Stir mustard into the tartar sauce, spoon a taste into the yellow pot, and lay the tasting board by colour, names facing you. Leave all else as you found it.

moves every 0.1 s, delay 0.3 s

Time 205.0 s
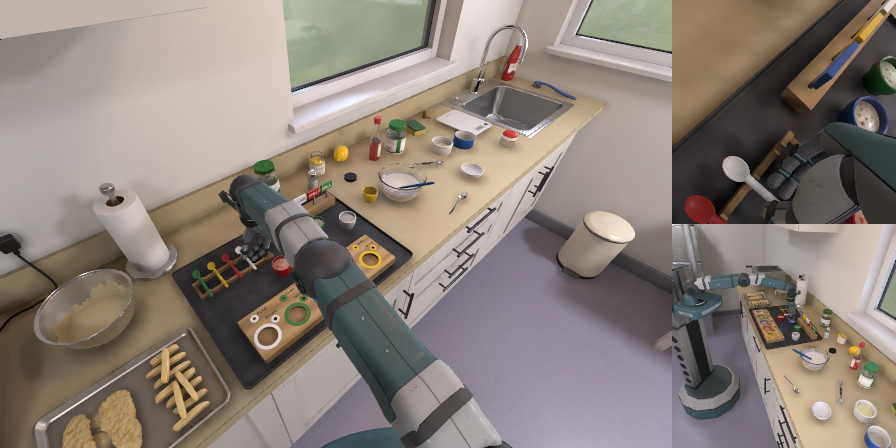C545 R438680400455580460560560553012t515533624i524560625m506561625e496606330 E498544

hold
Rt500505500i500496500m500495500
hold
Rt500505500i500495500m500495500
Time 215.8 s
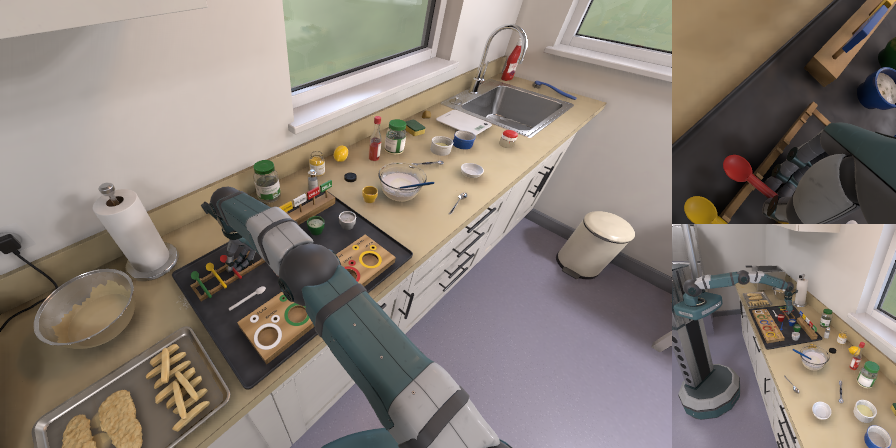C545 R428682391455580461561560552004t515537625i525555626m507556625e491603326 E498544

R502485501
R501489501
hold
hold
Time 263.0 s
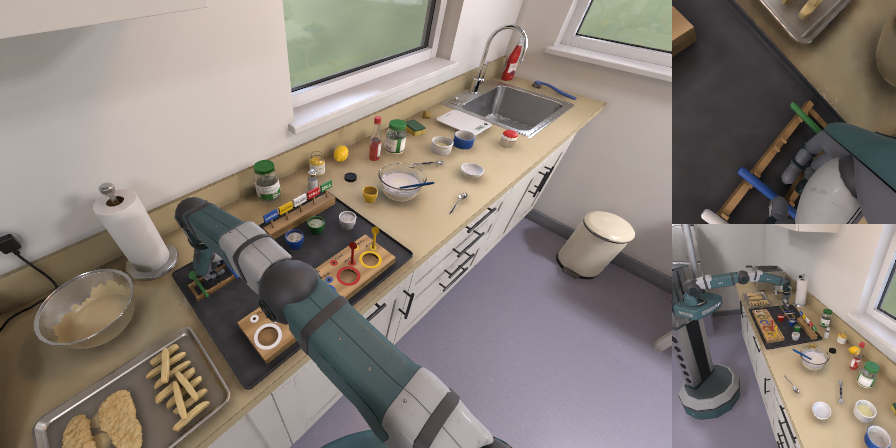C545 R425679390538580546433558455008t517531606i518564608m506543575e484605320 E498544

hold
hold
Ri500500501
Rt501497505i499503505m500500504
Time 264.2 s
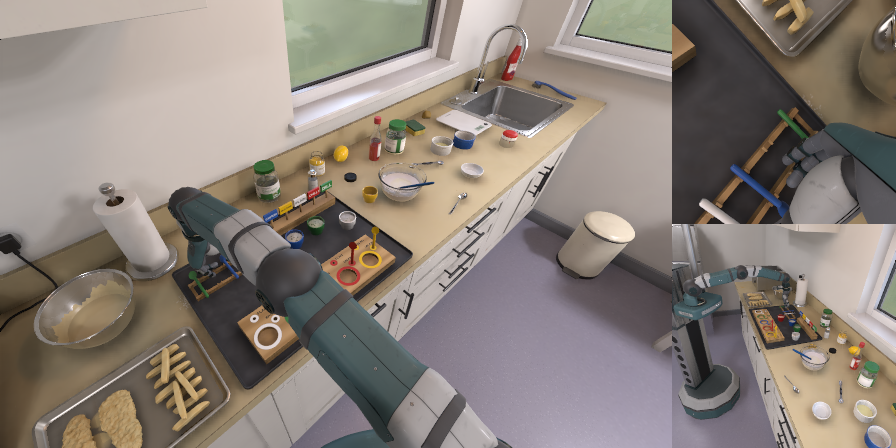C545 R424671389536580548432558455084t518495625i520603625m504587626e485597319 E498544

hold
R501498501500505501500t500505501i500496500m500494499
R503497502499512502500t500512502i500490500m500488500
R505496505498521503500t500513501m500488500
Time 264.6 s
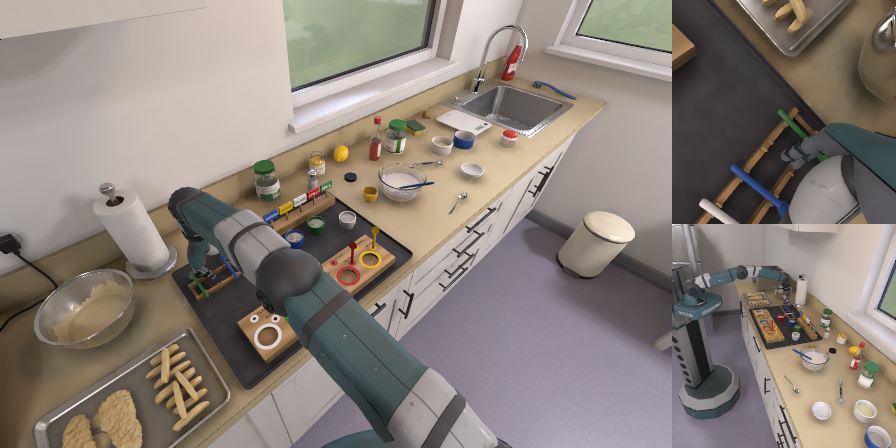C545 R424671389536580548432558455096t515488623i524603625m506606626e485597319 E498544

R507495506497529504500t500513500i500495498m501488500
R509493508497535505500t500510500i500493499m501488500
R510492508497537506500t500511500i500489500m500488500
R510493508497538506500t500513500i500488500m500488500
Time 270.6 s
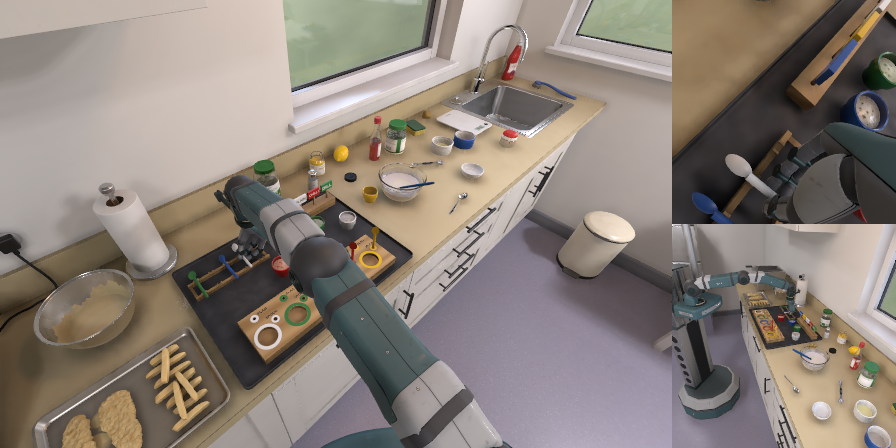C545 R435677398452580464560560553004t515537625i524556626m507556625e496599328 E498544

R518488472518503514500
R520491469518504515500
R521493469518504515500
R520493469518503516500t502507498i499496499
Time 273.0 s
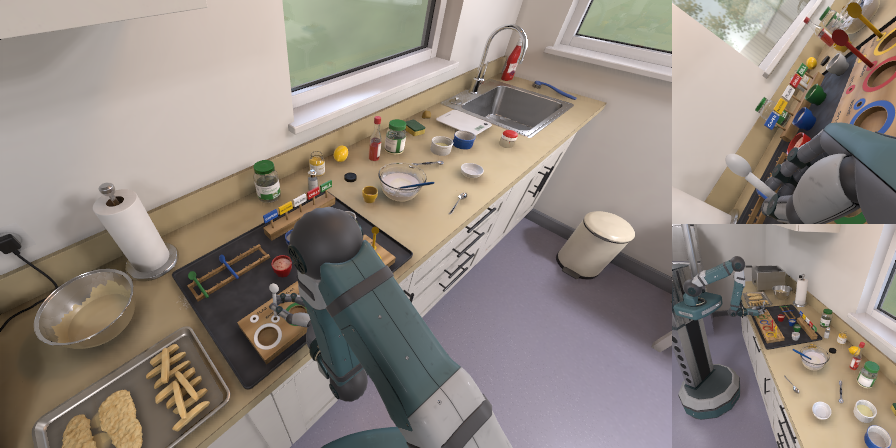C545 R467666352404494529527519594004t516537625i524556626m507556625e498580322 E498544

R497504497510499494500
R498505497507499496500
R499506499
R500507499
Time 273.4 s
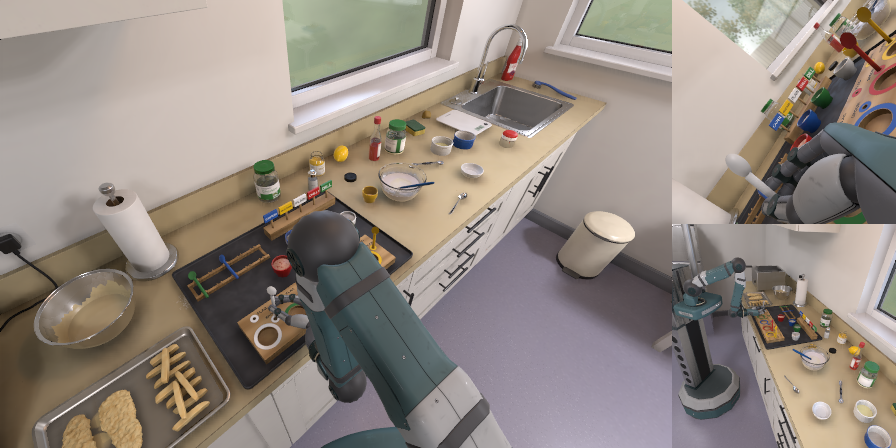C545 R466667351404497528527510596004t516537625i524556626m507556625e497582323 E498544

R500506500
R500504500
hold
hold
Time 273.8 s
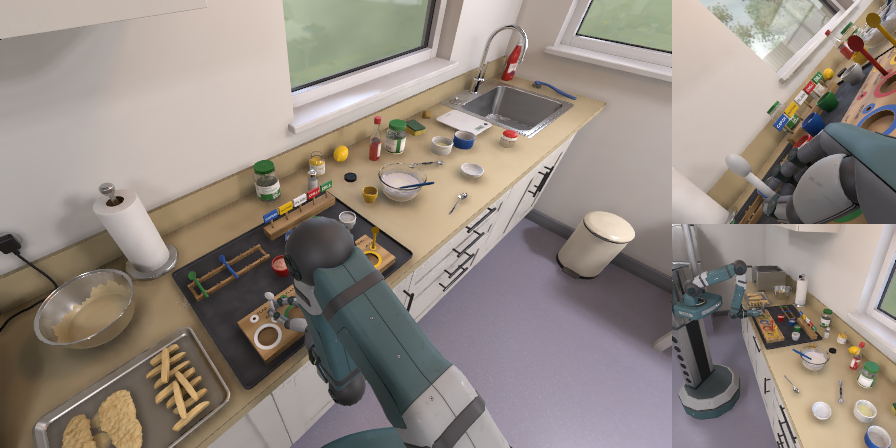C545 R465670350404498527527503596004t516537625i524556626m507556625e496586324 E498544

hold
R500501500
R500503500
R500506500
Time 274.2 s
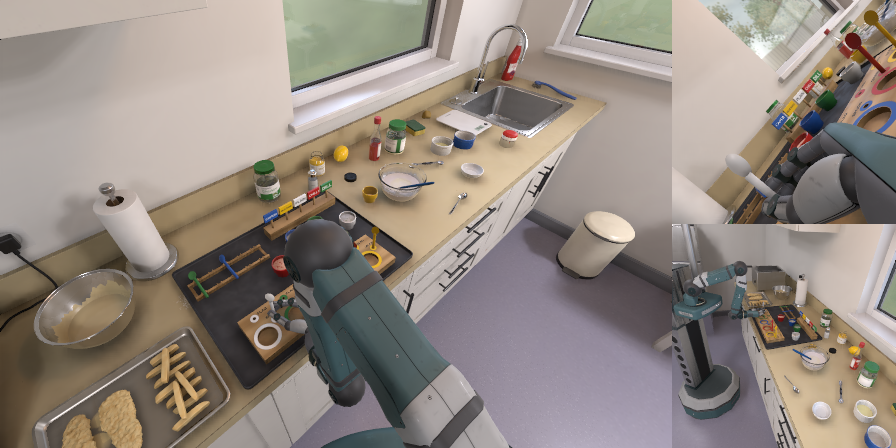C545 R465671350404498527527503596004t516537625i524556626m507556625e496588324 E498544

R501506500
R501504500
hold
hold
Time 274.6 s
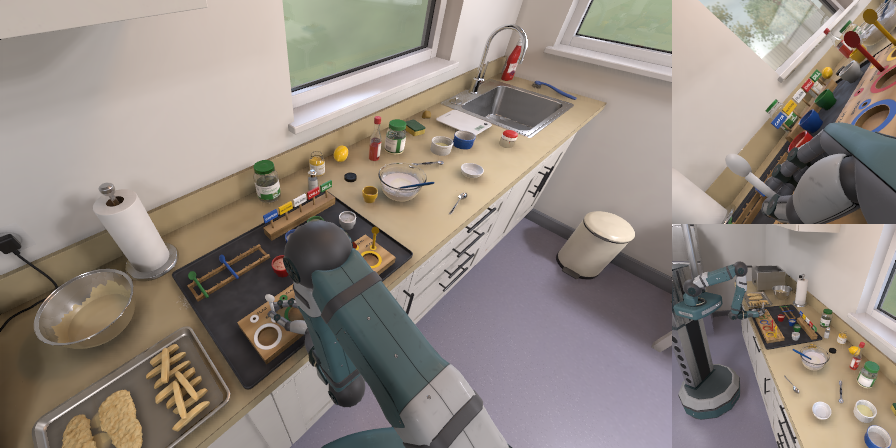C545 R465672350404498527527503596004t516537625i524556626m507556625e495589324 E498544

R500500500
Rt500505499i499497499m500498500
Rt500502500i500499500m500499500
Rt500499500i500501500m500501500
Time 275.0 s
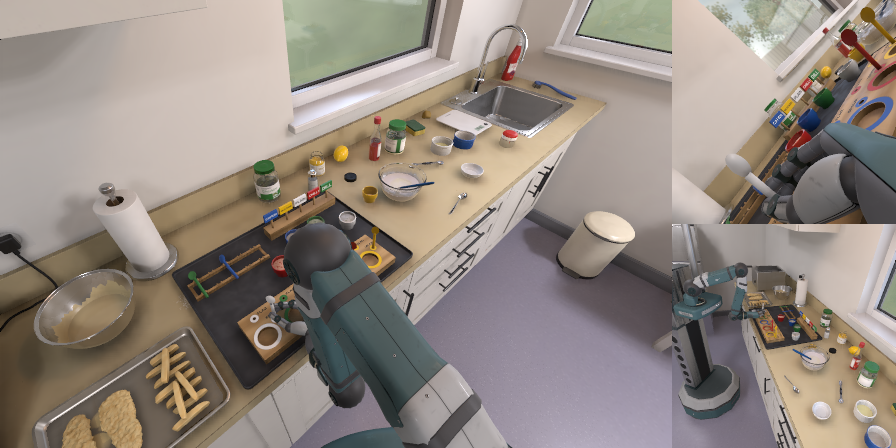C545 R465673350404498527527503596004t516537625i524556626m507556625e495590325 E498544

Rt500497500i500503500m500503500
Rt500495499i500505499m500505499
hold
Rt500498500i500504500m500502500
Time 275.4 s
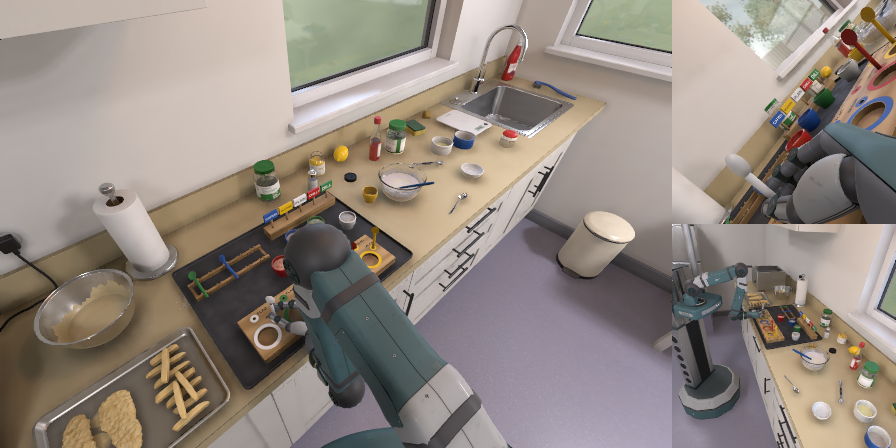C545 R465673350404498527527503596006t516536625i524556626m507557626e495590325 E498544

Ri500501500
Rt500501500
R503500499499500499500
R505499498498501498500
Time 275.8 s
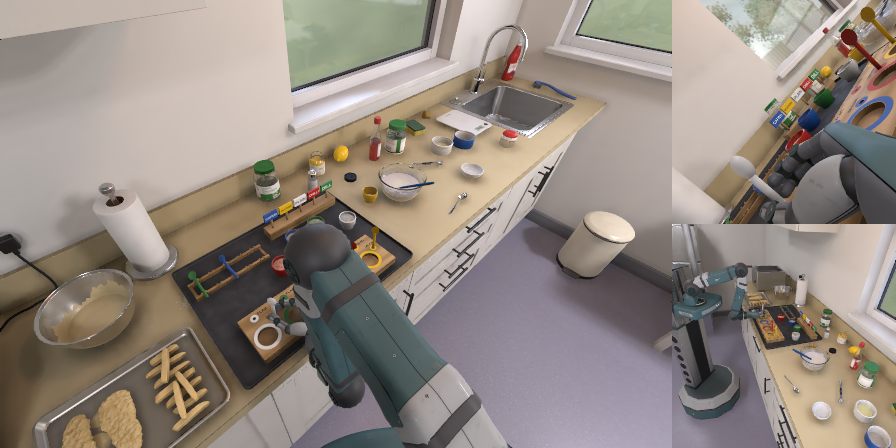C545 R465673350404498527527503596014t515532624i524561625m507562625e495590325 E498544

R509498498495502496500
R512497500492502493500
R512494505486503488500
R511490511481503483500
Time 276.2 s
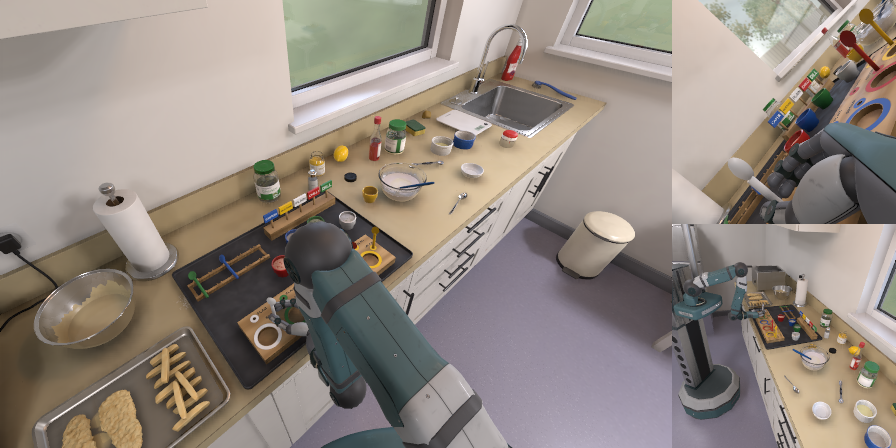C545 R466673350404500527527504596014t516533625i524561626m507561626e496589325 E498544

R509483513476503480500
R509477513474503480500
R506468507473502481500
R502459501474501484500
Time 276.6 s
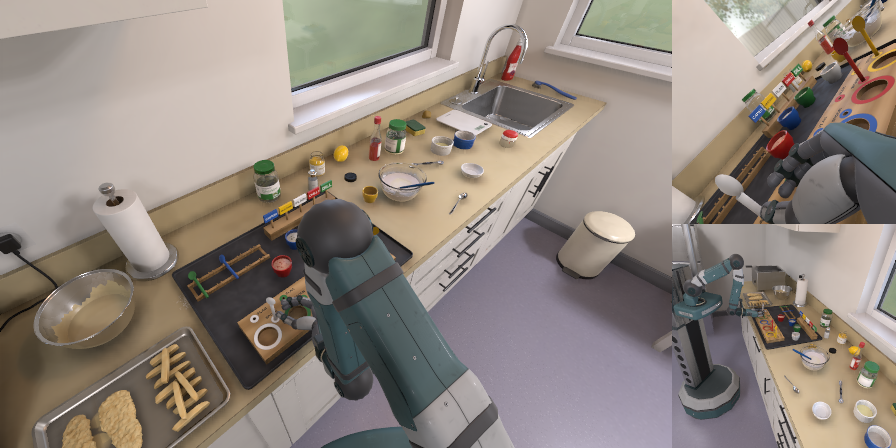C545 R471672352406520529532517593013t515533625i524561626m507561626e503572320 E498544

R494457500476500486500
R484463505479498487500
R473475518480497486500
R464487531481496485500
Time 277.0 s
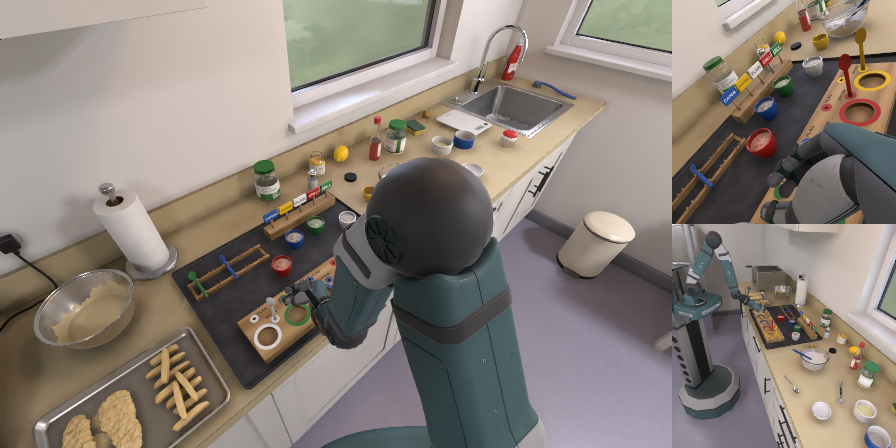C545 R473661355416551518542540582013t515533624i524561626m507561626e523543294 E498544

R460496539482496486500
R459499542483496486500
R459500543484496487500
R459501544484496488500
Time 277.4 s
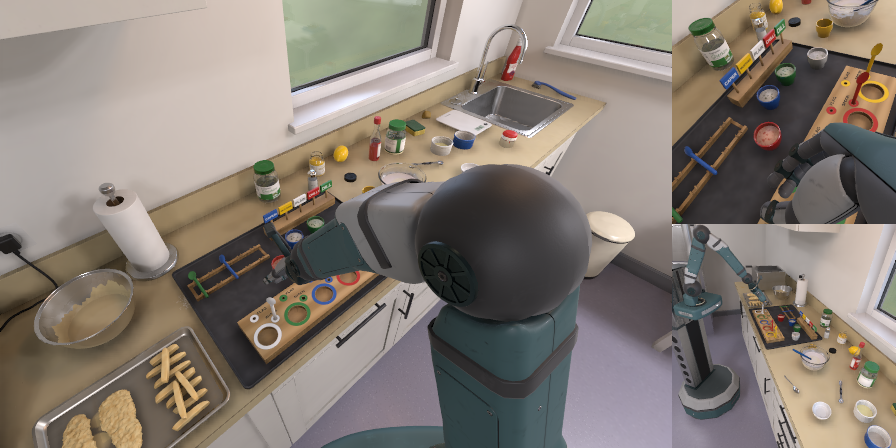C545 R463650361427568499548553570013t515533624i524561626m507561626e526539287 E498544

R460507542486497489500
R463514538488497491500
R470524530491497493500
R478534522493498495500
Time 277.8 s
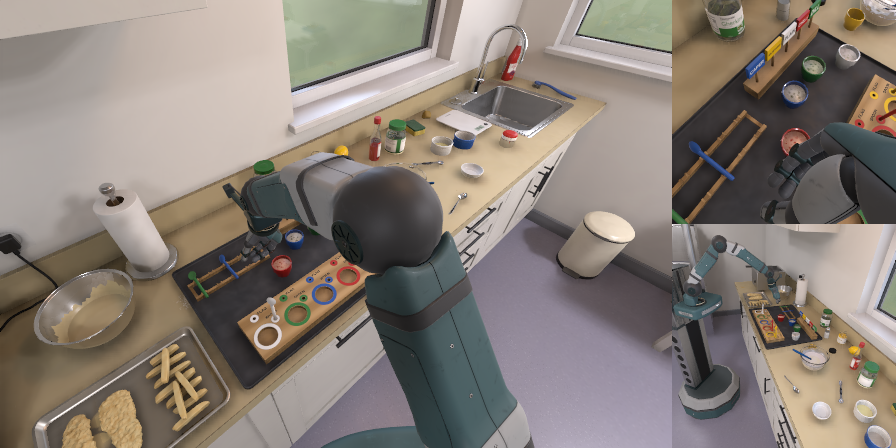C545 R447650377442578477555558560013t515533624i524561626m507561626e511553305 E498544

R485540516496499497500
R490540512498500498500
R492533509
R493526509500500500500
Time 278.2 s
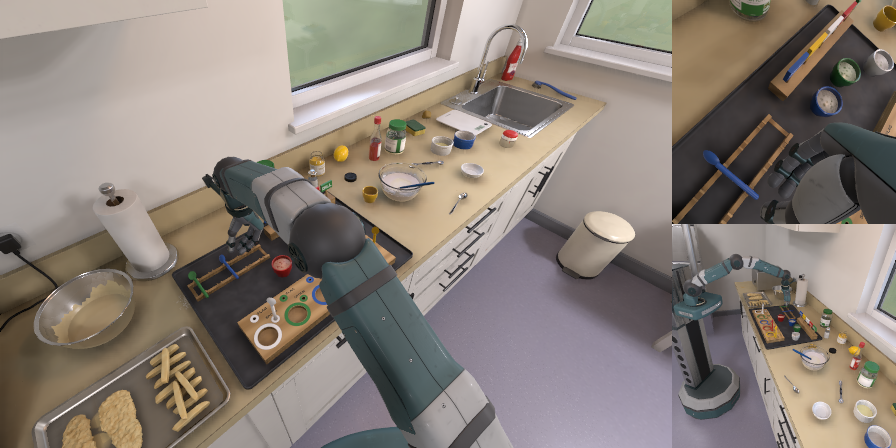C545 R435660389453580463560560553013t515533624i524561626m507561626e498580321 E498544

R495515507
R498507503
hold
hold
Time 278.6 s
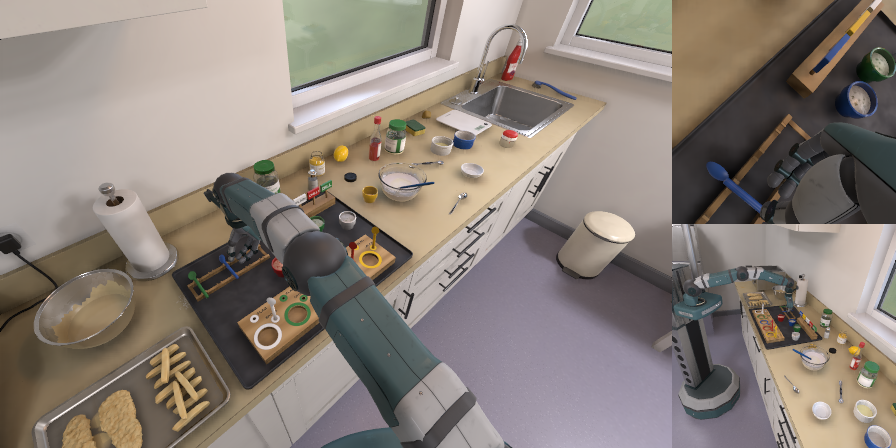C545 R432674393454580461561560552013t515533624i524561626m507561626e494598327 E498544

hold
hold
R500493500
R500488499500501500500
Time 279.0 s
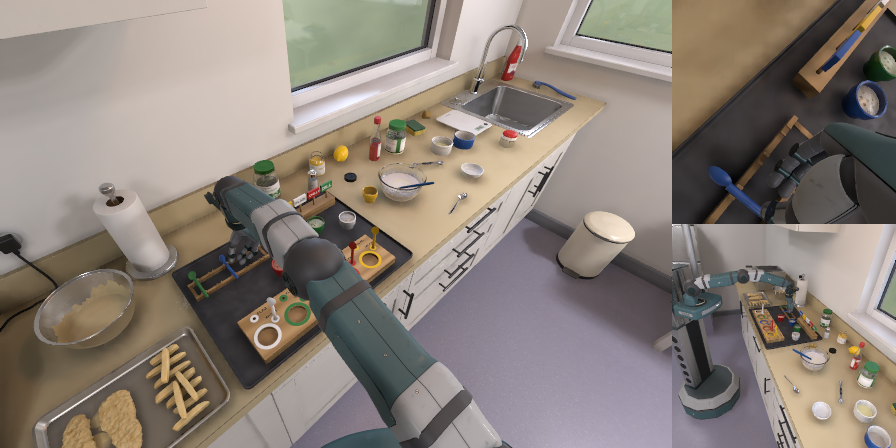C545 R431676394454580461561560552013t515533624i524561626m507561626e493601327 E498544

R500484497500502500500
R500486496500503500500
R498495498500504500500
R496507501500503500500
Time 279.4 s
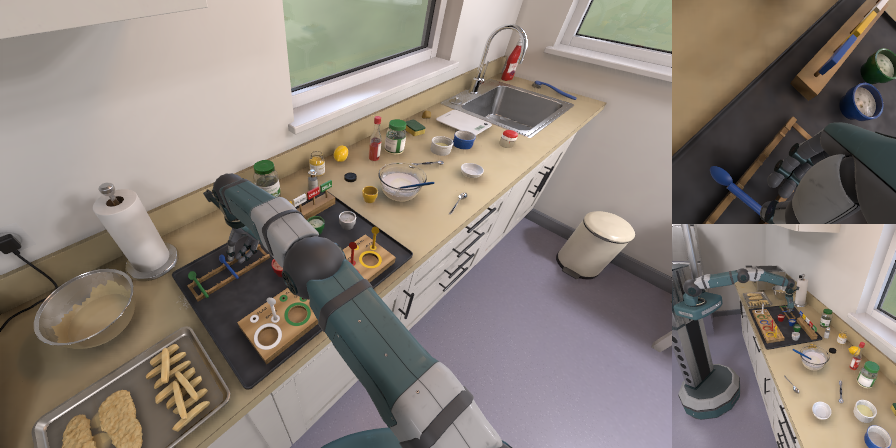C545 R431674394454580461561560552013t515533624i524561626m507561626e493599327 E498544

R494515505
R494515507
R496510504
R499504501
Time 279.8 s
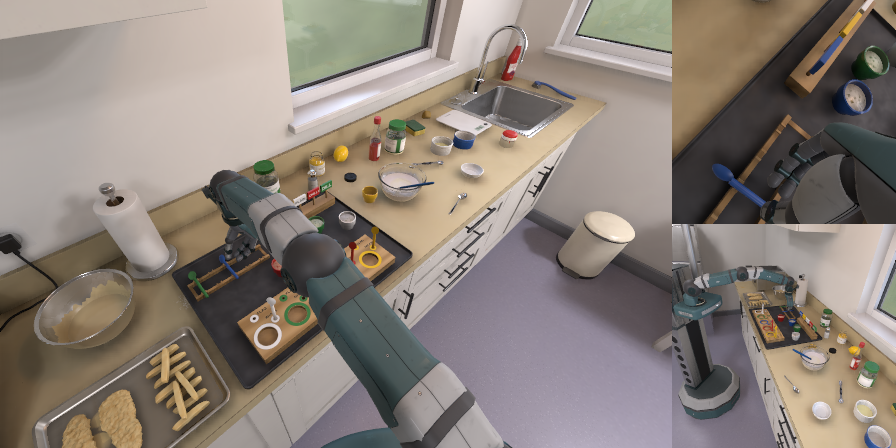C545 R430672393452580463563560549013t515533624i524561626m507561626e493598326 E498544

R500500500
hold
hold
R499503498500498500500
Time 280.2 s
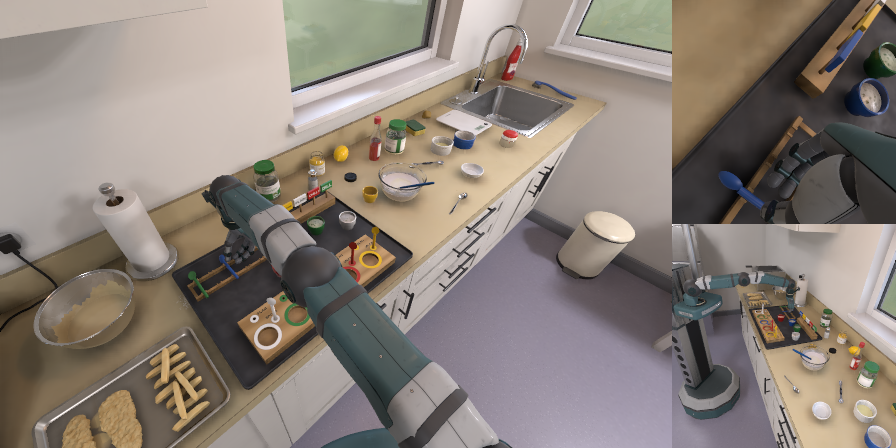C545 R428676395452580463563560549013t515533624i524561626m507561626e492606327 E498544

R498507495500496500500
R497511493500495500500
R496511493500496500500
R495510494500497500500
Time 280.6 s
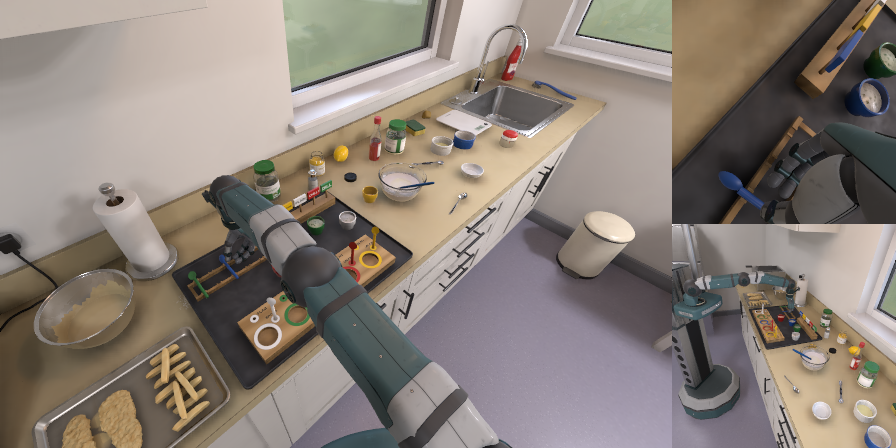C545 R428676395452580463563560549013t515533624i524561626m507561626e492606327 E498544

R495508496500498500500
R497505498
hold
Rm499500500
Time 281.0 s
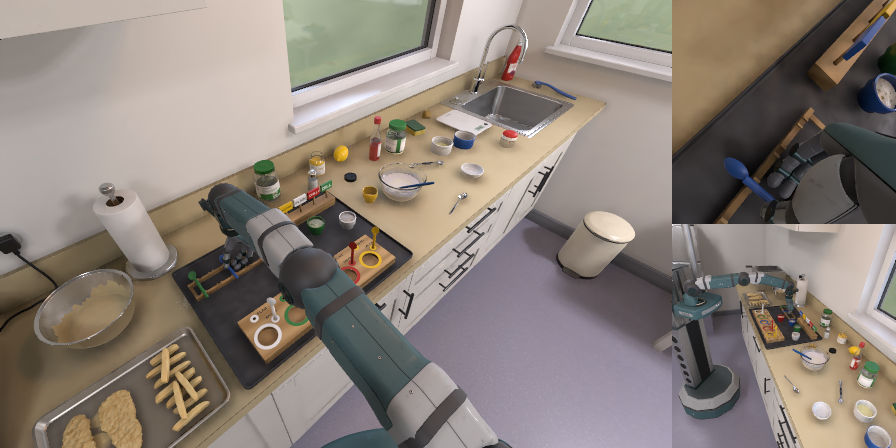C545 R427681392455580460560560553013t515533624i524561626m507561626e491606326 E498544

R500501499
hold
Rm500502500
Rt500505500i500494500m500496501
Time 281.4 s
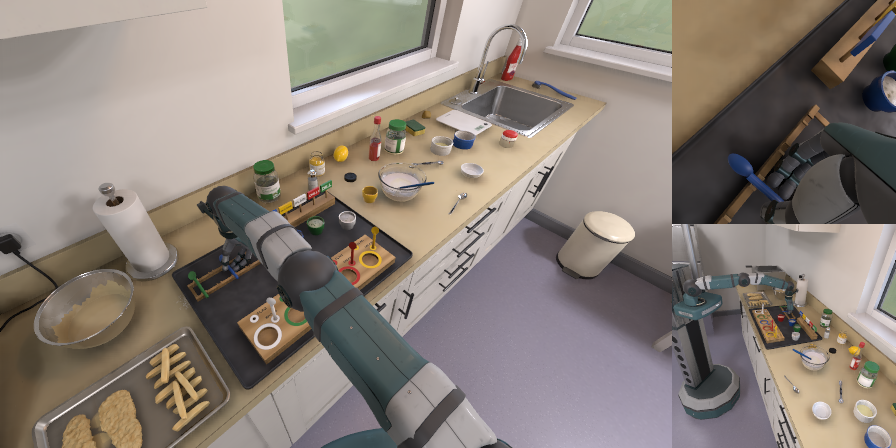C545 R426682391455580460559560553013t515533624i524561626m507560625e490607326 E498544

hold
Rt500505500i499494500
Rt499500500i499494500m500494500
Rt500504498i499498499m500498498
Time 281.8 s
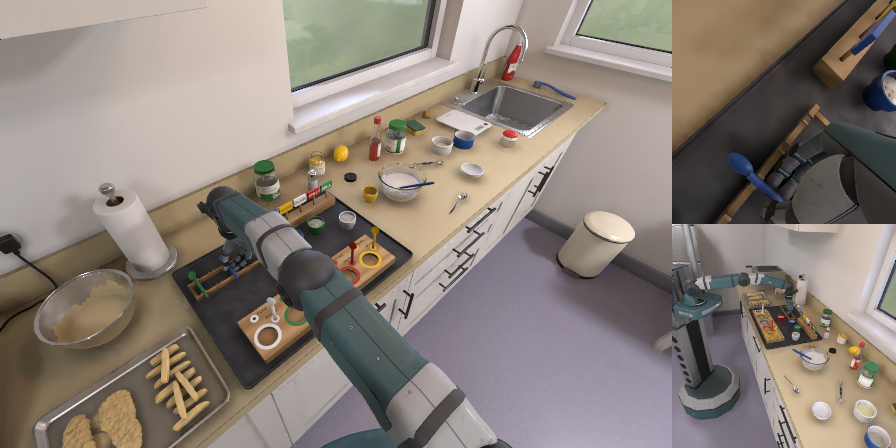C545 R426682391455580460560560553011t516534625i524560626m506559625e490607326 E498544

Rt500507498i499498499m500498498
hold
Rt501508498i500496499m500497499
Rm500496499
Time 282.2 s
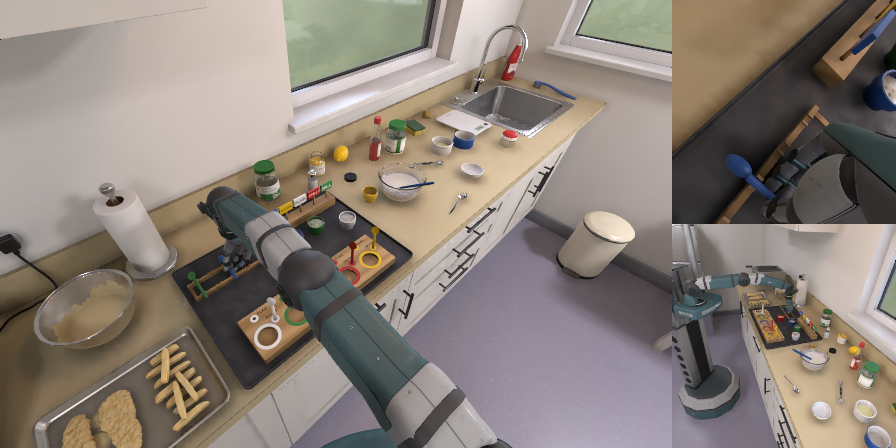C545 R426682391455580460560560553005t515535625i524555626m506555626e490607326 E498544

hold
hold
R501497500
R501493501
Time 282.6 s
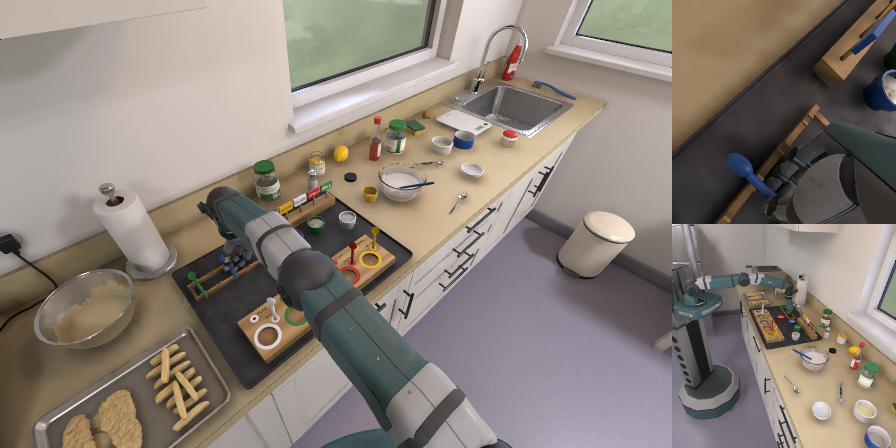C545 R426682391455580460560560553004t515537624i524556626m506556626e490607326 E498544

R502485501
R503476501501501501500
R505464501503502503500
R507454501505502504500
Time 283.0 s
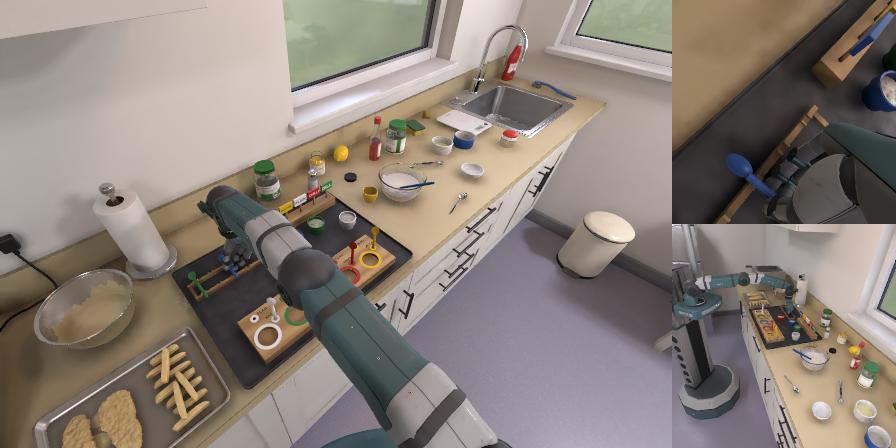C545 R426681391455580460560560553004t515537625i525555626m507556626e491606326 E498544

R509447502505502504500
R511445502506502505500
R513447503507503506500
R517451503508504506500
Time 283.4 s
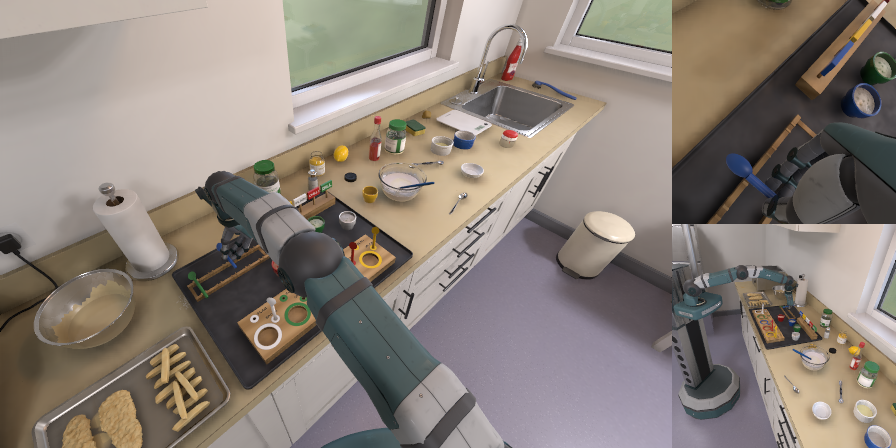C545 R428667392452580464559560554004t515537625i525555626m507556626e493592324 E498544

R525462507510506508500
R533474510512508510500
R541484511515509511500
R545489512516510512500
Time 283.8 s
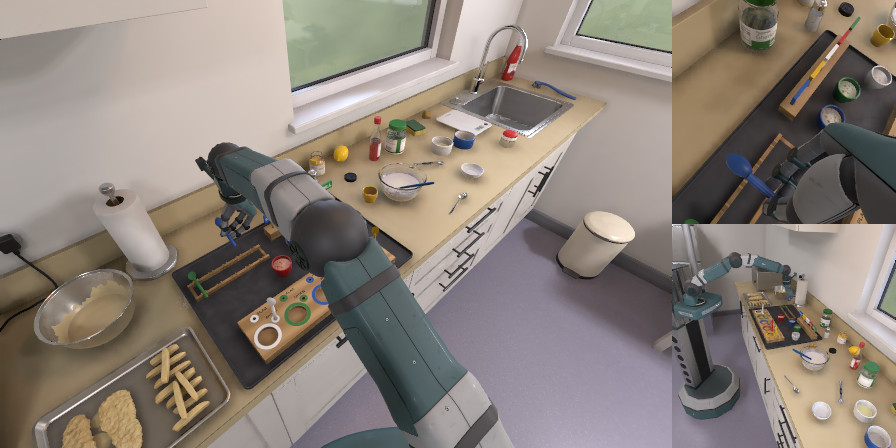C545 R432646394444579474556559558004t515537625i525555626m507556626e501572318 E498544

R547492513517511512500
R548493514517511512500
R548493514517511511500
R547493514518511511500
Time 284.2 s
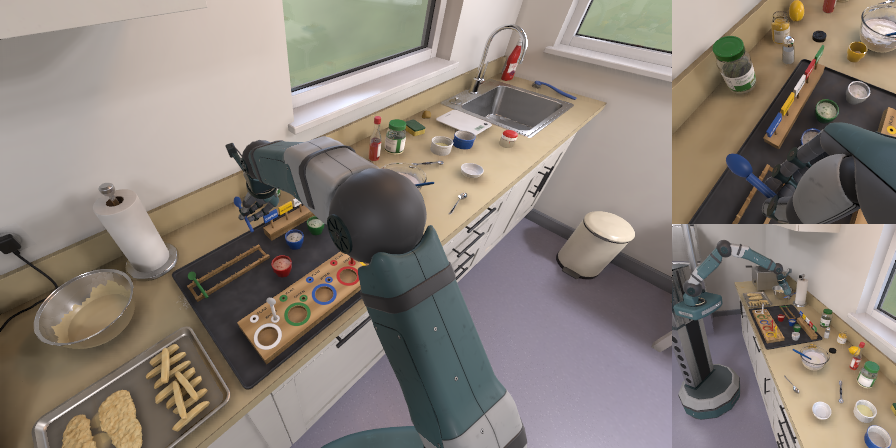C545 R447637399431572497555555562004t515537625i525555626m507556626e514555309 E498544

R546493515518511511500
R546494515518510510500
R545496512519510510500
R542500507519509509500
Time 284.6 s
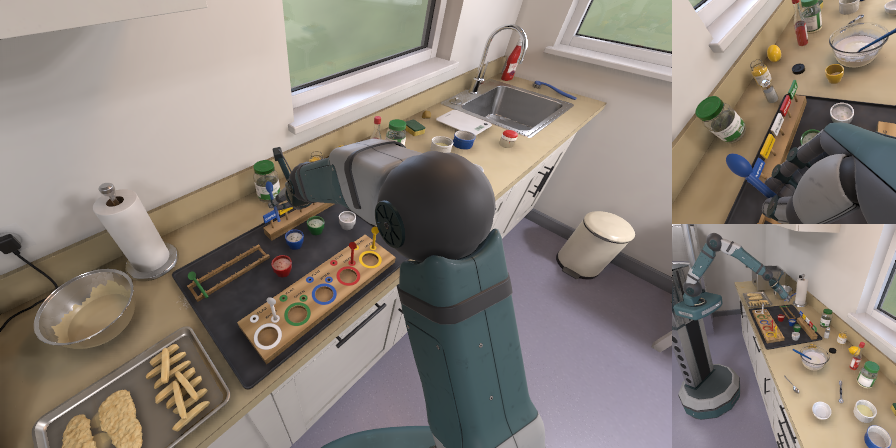C545 R465634405421557525556549567004t515537625i525555626m507556626e524546302 E498544

R534508495517507509500
R526517483515505508500
R520525472515503507500
R516528466514502507500
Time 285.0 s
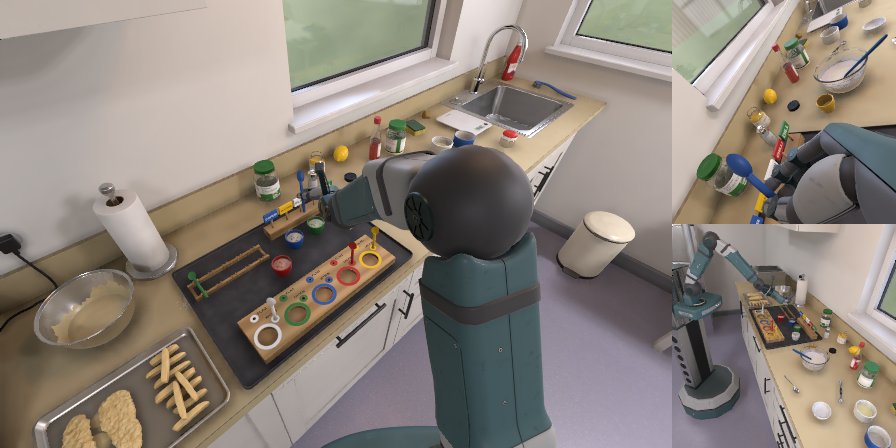C545 R483631410420536548559539570004t515537625i525555626m507556626e530545302 E498544

R514531463514501507500
R513531463514501507500
R512531465513501506500
R511530468511500506500
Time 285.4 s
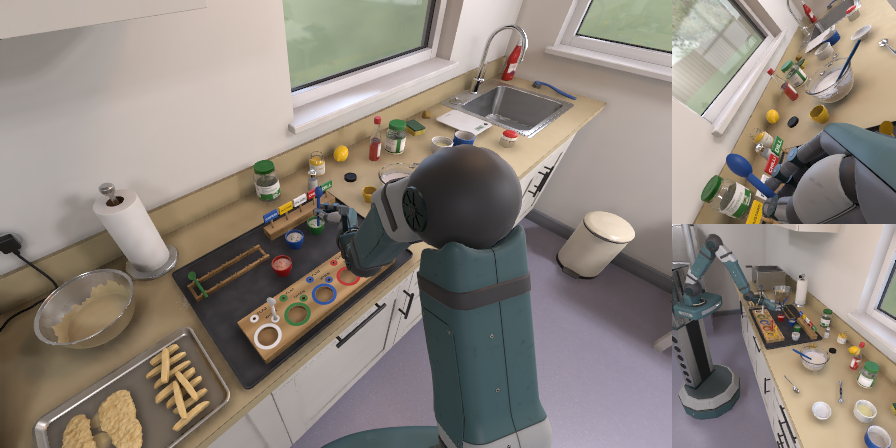C545 R492639401420516557559530575004t515537625i525555626m507556626e530548307 E498544

R508529475508500504500
R505527482506500503500
R503525489
R502524493
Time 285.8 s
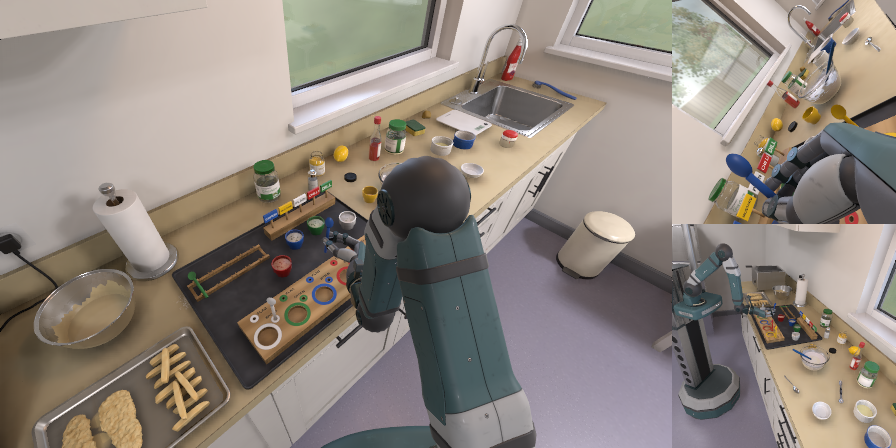C545 R498651386420499560558522578004t515537625i525555626m507556626e526561321 E498544

R501521496t502507498m499495498
R501518497
R501510498
R501504499
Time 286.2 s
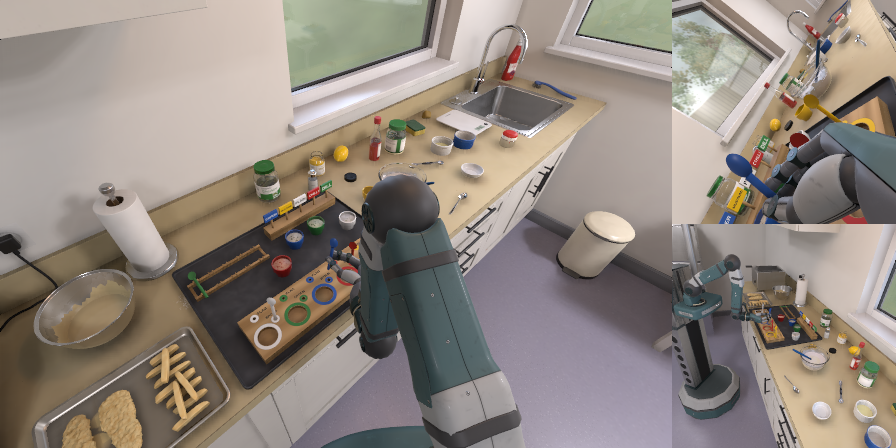C545 R499661381420494560558519579004t515537625i525555626m507556626e523574330 E498544

hold
R500500500
R499500500500500499500m500497498
R499501499502500496500
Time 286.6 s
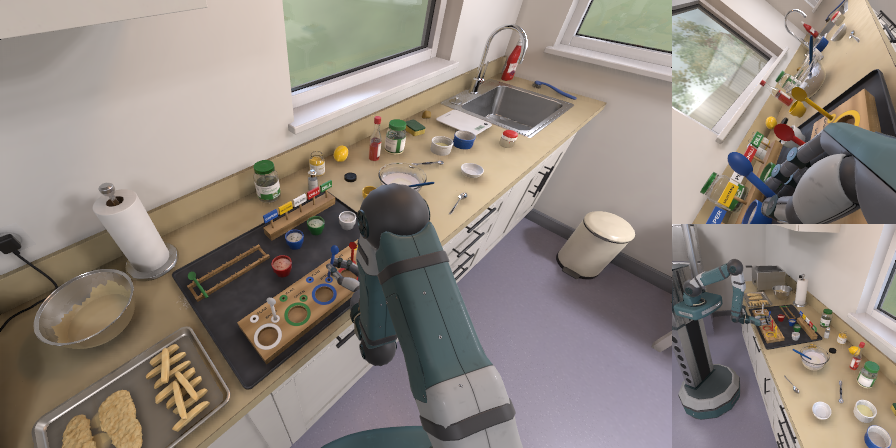C545 R500666380420494560558519579004t516537625i525556626m506555626e522579333 E498544

R498502499505499492500
R496503498508499489500
R495504498509499488500
R497505498506499491500
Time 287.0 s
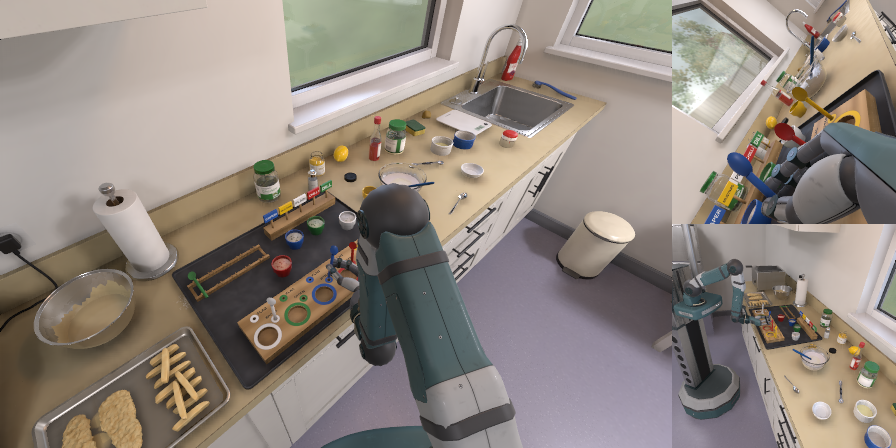C545 R500666380420495559558517580004t516537625i525556626m506555626e522579333 E498544

R499506499
R500507499
R500507500
R500505500
